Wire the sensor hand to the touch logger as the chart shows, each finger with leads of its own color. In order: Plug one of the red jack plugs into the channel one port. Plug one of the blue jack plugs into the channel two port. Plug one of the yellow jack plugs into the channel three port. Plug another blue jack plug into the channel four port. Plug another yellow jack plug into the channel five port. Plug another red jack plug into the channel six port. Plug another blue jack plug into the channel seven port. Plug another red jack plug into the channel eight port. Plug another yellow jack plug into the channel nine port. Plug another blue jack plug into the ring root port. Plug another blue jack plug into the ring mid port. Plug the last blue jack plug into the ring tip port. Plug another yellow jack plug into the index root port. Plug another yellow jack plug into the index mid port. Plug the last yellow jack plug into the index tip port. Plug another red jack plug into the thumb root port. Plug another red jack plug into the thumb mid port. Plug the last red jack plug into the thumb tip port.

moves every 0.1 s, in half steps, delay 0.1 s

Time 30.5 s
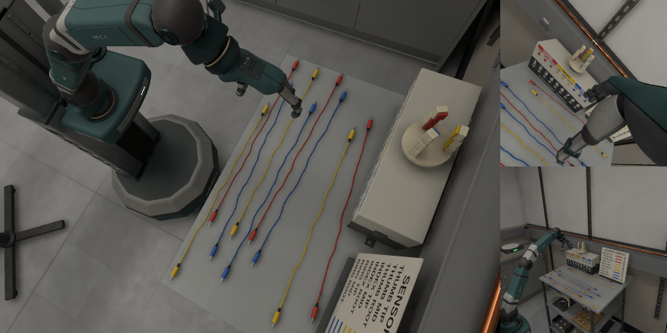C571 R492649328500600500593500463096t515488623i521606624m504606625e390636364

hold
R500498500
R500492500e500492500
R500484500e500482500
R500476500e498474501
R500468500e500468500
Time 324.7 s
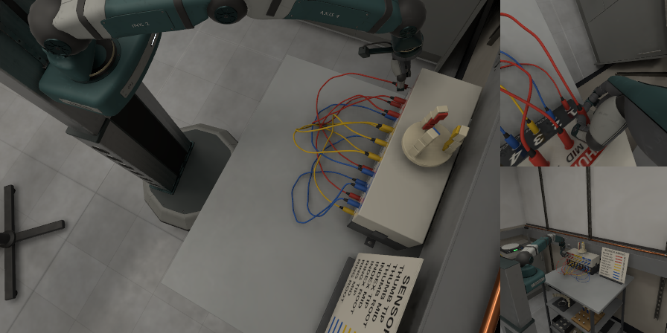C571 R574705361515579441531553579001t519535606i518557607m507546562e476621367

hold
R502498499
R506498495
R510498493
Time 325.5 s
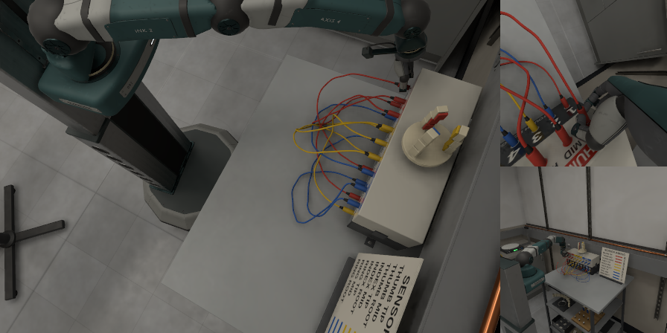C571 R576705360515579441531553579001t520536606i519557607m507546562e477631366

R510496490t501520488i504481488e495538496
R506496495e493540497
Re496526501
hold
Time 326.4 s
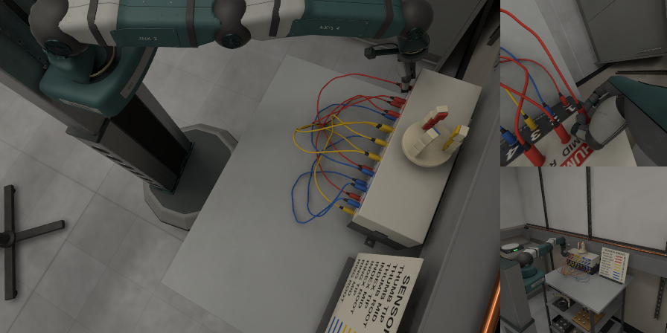C571 R577705360515579441531553579000t520536606i518558608m507546562e476636366

R497498502t500515491i503485490
Rt500505497i501494497
Rt501499500i500501500
R498500501t501496501i499503500
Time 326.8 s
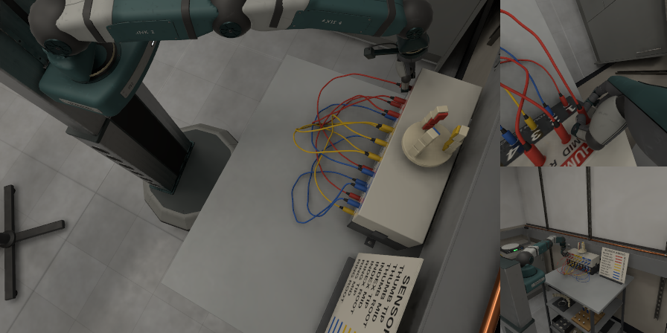C571 R577705360515579441531553579001t519536606i519558608m507546562e477629366

Rt500495501i499505499
Rt499494500i499506499m500499505
Rt498496500m500499506
Rt498499499i500502500m500500506
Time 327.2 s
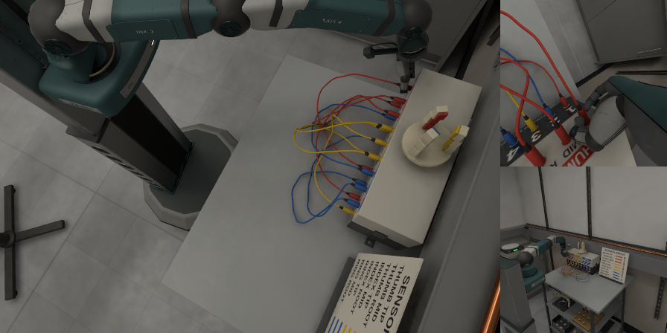C571 R577705360515579441531553579010t519530607i518564608m507545565e477629366

R498496501m500500506
R491486509500498500500m500499505
R481472519500496500500m500499504
R465452523500496497500
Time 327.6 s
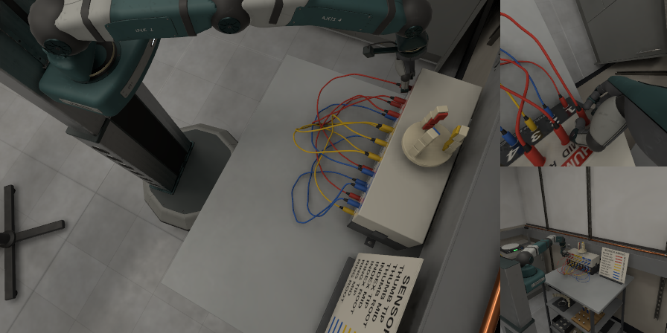C571 R576703361515579441530553579010t518530606i518565608m507544572e476620367

R446436522502498496500t499493500i499506500
R435428513501502494500t498485503i498515503m500500501
R430430502503504493500i498514503
R428436493503508493500t498490503
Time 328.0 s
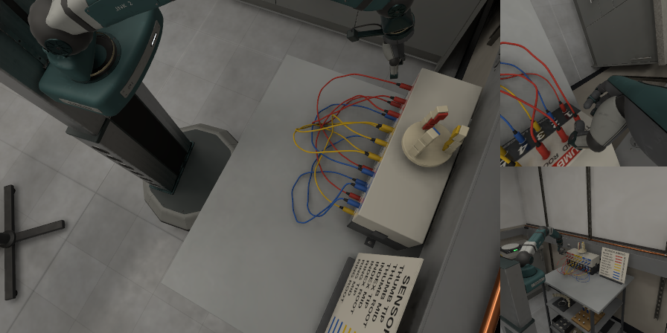C571 R564689364519579442532551580025t516520608i516575610m507544574e467589368

R427440484503510493500t499496501
R426442477503510490500
R426444472503512490500
R425446468505514489500
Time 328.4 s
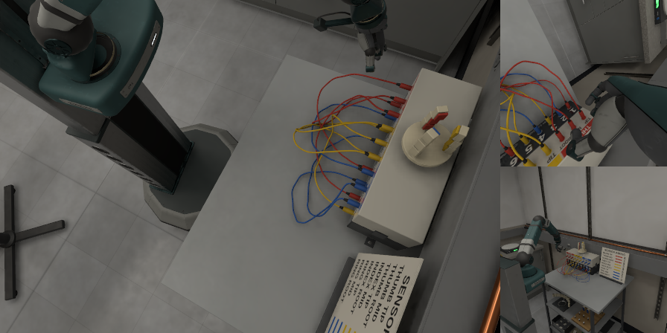C571 R549676361522578442541547578033t515514610i516580611m507544574e453569366

R427448467503514488500
R426450462503516488500
R426452460503516488500
R427452457504516485500
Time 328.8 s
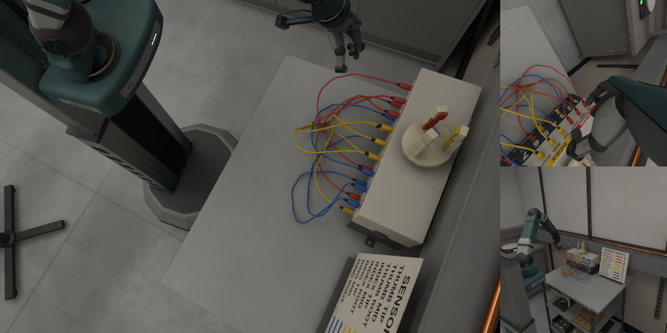C571 R533665354523578442554539574033t515514609i516580611m507544574e436555363

R429456457504518485500
R441464463503516490500
R459476471503510493500
R480488482500506497500
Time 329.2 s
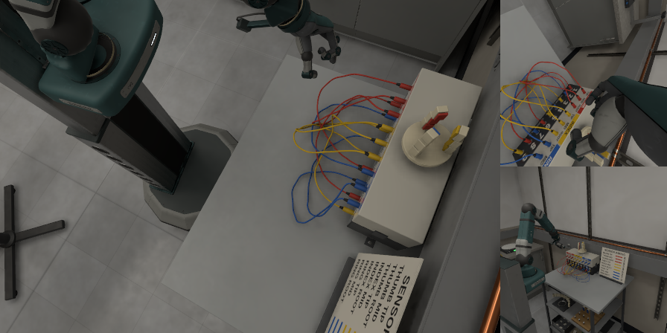C571 R520656347524577441565532569033t515514609i516580611m507544574e424549362

hold
hold
hold
hold
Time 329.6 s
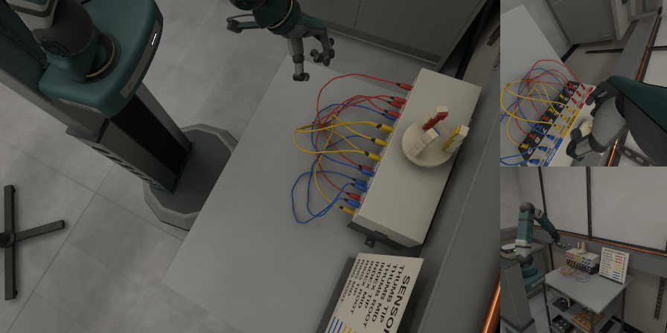C571 R517655345524577441567531567033t515514609i516580611m507544574e420547362

hold
hold
hold
hold
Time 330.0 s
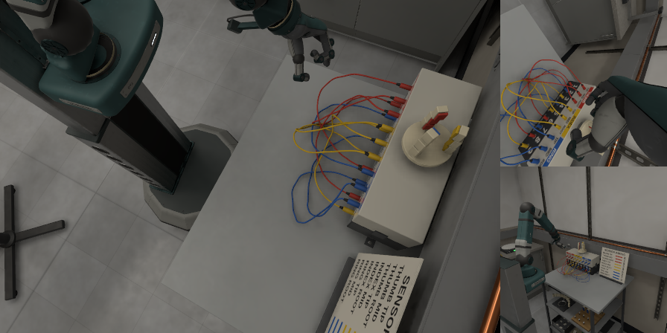C571 R517655344524577441567531567033t515514609i516580611m507544574e420547362

hold
hold
hold
hold
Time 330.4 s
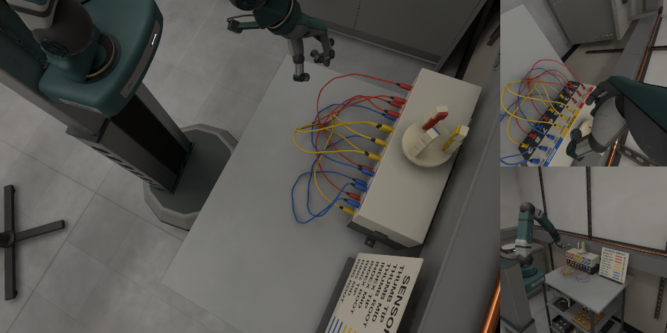C571 R517655344524577441567531567033t515514609i516580611m507544574e420547362

done
